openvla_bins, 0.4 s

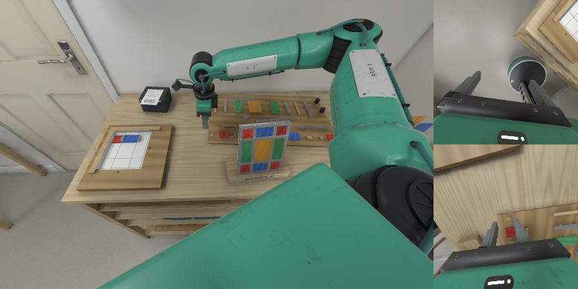R -43 -89 640, -1 62 79, 1 -79 62, 36. L -509 148 232, 0 62 79, 88 -37 29, 110. Base. Head -28 52. Camera 549, 0 -62 -79

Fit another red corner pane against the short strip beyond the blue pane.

176 135 144 129 129 130 83 128 128 128 128 128 128 255 128 128 128 128 128
